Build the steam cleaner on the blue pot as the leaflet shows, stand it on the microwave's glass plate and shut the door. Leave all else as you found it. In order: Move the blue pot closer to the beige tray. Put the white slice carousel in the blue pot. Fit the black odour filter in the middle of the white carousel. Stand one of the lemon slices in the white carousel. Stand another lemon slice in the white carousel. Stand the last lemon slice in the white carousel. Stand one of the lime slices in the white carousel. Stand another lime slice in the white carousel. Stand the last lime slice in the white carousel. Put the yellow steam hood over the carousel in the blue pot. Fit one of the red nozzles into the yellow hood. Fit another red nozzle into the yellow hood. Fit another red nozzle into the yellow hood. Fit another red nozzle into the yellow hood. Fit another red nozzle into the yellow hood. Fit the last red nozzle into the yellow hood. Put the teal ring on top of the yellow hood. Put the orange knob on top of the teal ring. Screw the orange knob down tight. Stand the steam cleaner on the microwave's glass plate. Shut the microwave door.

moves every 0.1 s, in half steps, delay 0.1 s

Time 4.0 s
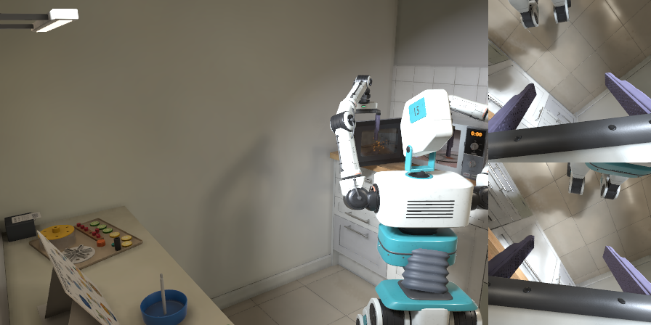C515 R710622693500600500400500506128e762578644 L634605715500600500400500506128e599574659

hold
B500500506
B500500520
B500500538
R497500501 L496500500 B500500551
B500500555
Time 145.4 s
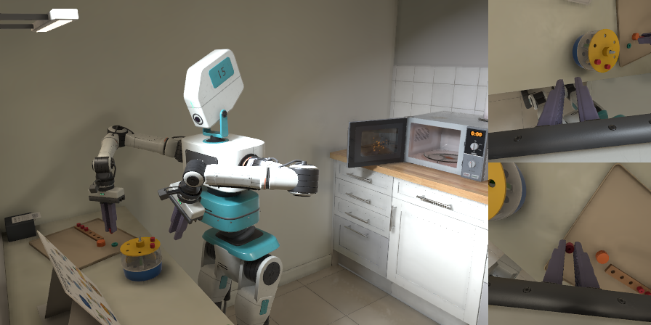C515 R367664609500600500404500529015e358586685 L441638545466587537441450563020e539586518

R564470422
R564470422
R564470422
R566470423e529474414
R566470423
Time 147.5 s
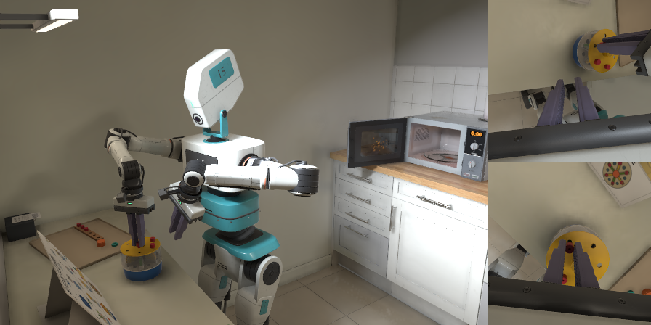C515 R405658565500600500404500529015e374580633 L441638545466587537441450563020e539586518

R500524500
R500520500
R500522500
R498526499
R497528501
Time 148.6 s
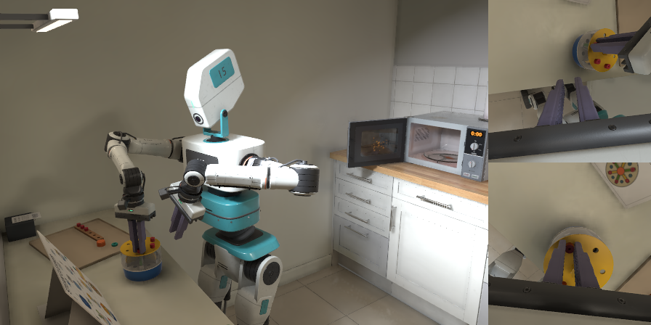C515 R405664565500600499404500529015e374583633 L441638545466587537441450563020e539586518

R498500499500500500514
hold
R500498500
hold
R500496500
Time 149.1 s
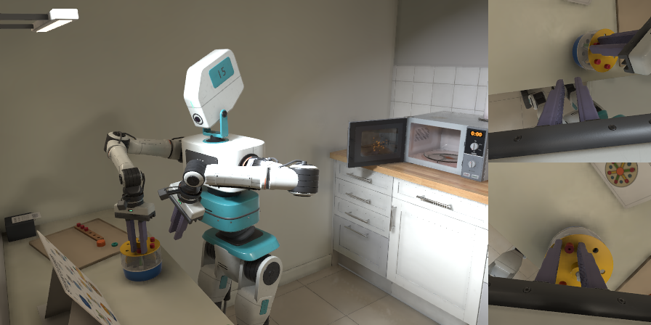C515 R405664565500600499404500529029e374583633 L441638545466587537441450563020e539586518

R499484502
R499468502
R497450505
R491442511e502466515
R473456530502498501500
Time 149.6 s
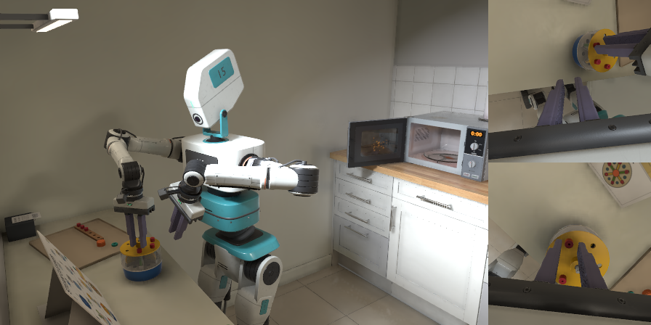C515 R404657566500600499404500529029e374580634 L441638545466587537441450563020e539586518

R455476552500496500500
R440494568501494498500
R431508577501494498500
R430518579502494501500
R431524582502494501500
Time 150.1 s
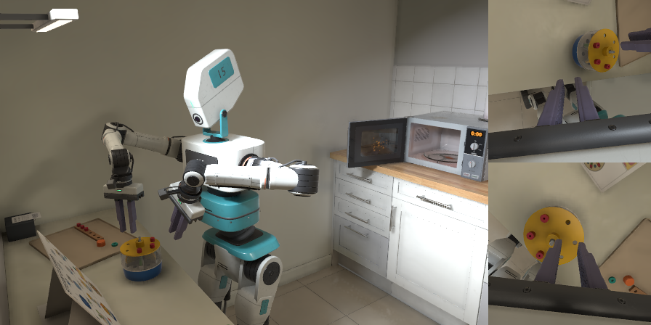C515 R391651581500600499403501525029e365577651 L441638545466586537441450563020e539586518

R429526581502494501500
R430526579500494500500e482518588
R430524579500494500500e489518588
R430524579502494501500e493524586
R432526580503494499500e498526582
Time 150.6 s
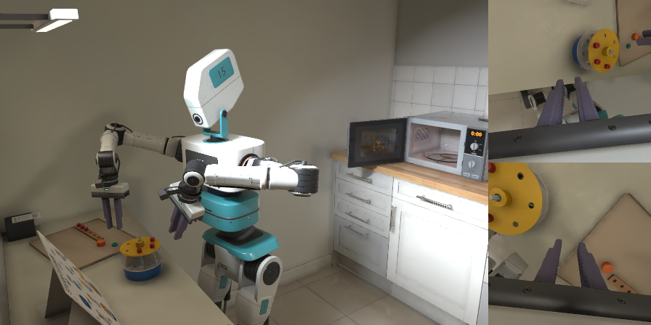C515 R371658603500600499402500520029e358583677 L441638545466586537441450563020e539586518

R432526580502494501500e504524579
R430526579502494501500e509526579
R430524579500494500500e513526572
R429524581500494500500e516524567
R430524579502494501500
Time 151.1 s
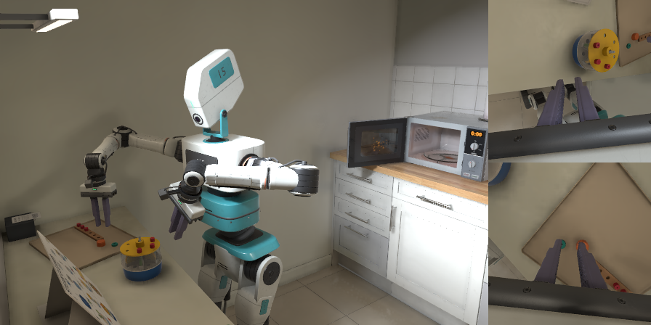C515 R352665625501600499401501514029e360590700 L441638545466586537441450563020e539586518

R430526579502494501500
R430526579502494501500
R430526579502494501500
R430526579500494500500
R430526579499494502500
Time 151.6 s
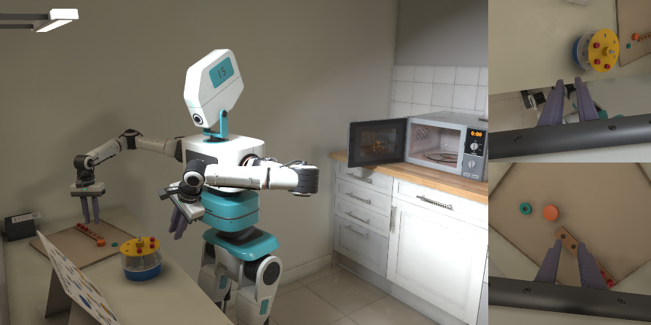C515 R332672647501600500400501508029e365597714 L441638545466586537441450563020e539586518

R434524574501494503500
R456526550
R480528523
R493518507
hold
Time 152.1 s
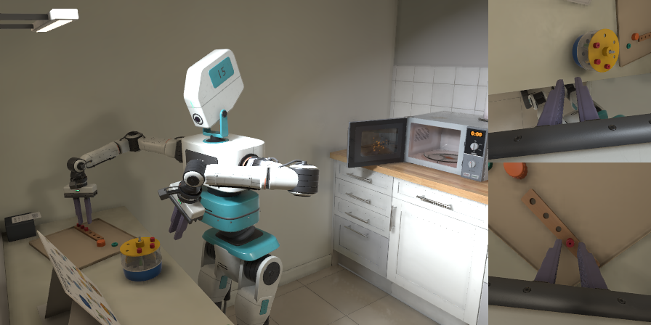C515 R318680663500600500400500504029e367600719 L441638545466587537441450563020e539586518

hold
hold
hold
R501508498e499494497
R502518497
R501524498
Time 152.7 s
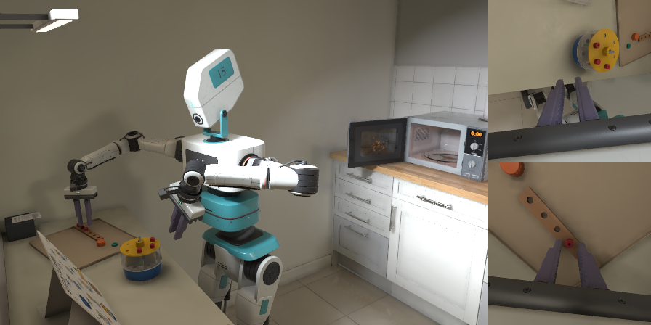C515 R318681663500600500400500504029e367600719 L441638545466587537441450563020e539586518

R502526501
R500522500
R500516500
hold
hold
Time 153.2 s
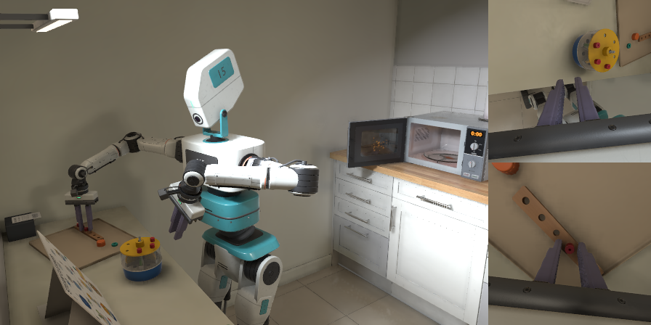C515 R319687663500600500400500504029e366600717 L441638545466587537441450563020e539586518

R500500500500500500471
hold
hold
hold
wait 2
R500496500
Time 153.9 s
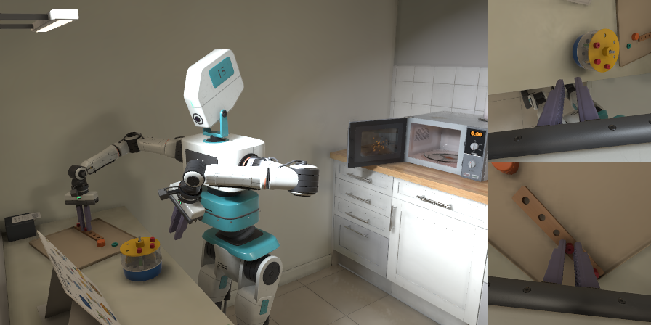C515 R319687663500600500400500504015e366600717 L441638545466587537441450563020e539586518

R500484500
R503470495
R523464479
R544462461
R561464446
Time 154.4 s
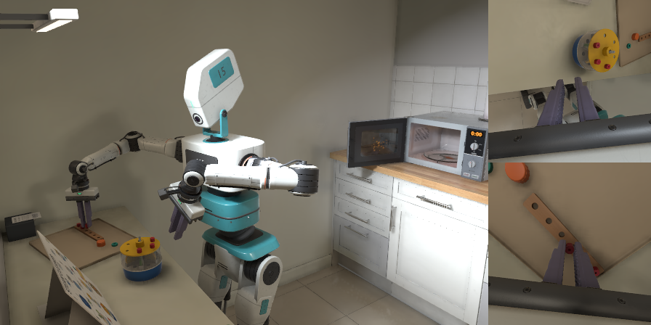C515 R322681659500600500400500504015e367600718 L441638545466587537441450563020e539586518

R571470434
R575474432e490480479
R575474432
R575472432
R576474433
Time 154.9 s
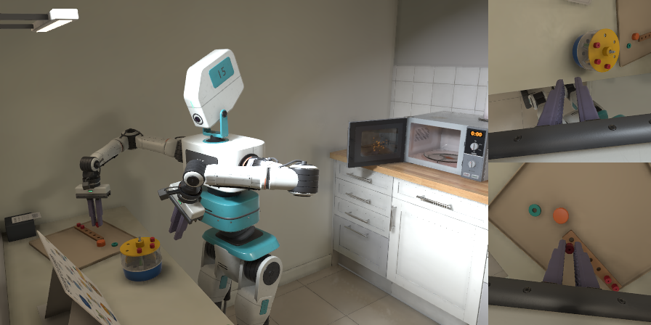C515 R342672642499600500400499504015e365596714 L441638545466587537441450563020e539586518

R576474433
R575474432
R575474432e483472437
R575474432e487468432
R575472432e490470427
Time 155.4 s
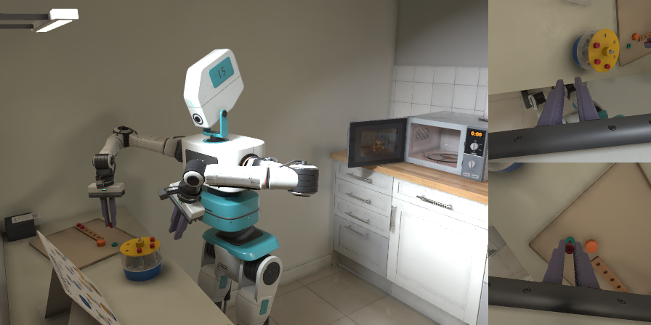C515 R363665623500600501400500504015e360590699 L441638545466587537441450563020e539586518

R575472432e494470425
R575474432
R575474432
R575474432
R574472433
